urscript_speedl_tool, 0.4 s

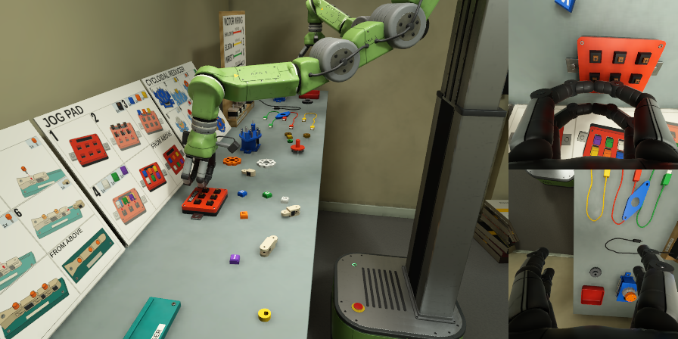R 266 239 1730, 0 100 0, -100 0 7, 126, tips 18 -74 147, 18 74 147, -18 74 147, -18 -74 147. L -148 408 853, -17 98 3, -18 0 -98, 0, tips 19 6 130, 18 -6 130, -18 -7 130, -18 5 131. Base. Camera 445, 0 40 92, 100 1 0

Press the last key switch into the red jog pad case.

speedl(in_tool([-0.001, -0.001, 0.000, 0.00, 0.00, 0.00]), a=5) # right
rq_move(0) # right
set_thumb([0.000, 0.000, 0.000]) # right
set_index([0.000, 0.000, 0.000]) # right
set_middle([0.000, 0.000, 0.000]) # right
set_ring([0.000, 0.000, 0.000]) # right
speedl(in_tool([0.008, -0.001, 0.033, 0.00, 0.00, 0.00]), a=5) # left
rq_move(255) # left
set_thumb([0.000, 0.000, 0.000]) # left
set_index([0.000, 0.005, -0.003]) # left
set_middle([0.000, 0.003, -0.003]) # left
set_ring([0.000, 0.000, 0.000]) # left
set_base([0.000, 0.000, 0.000])
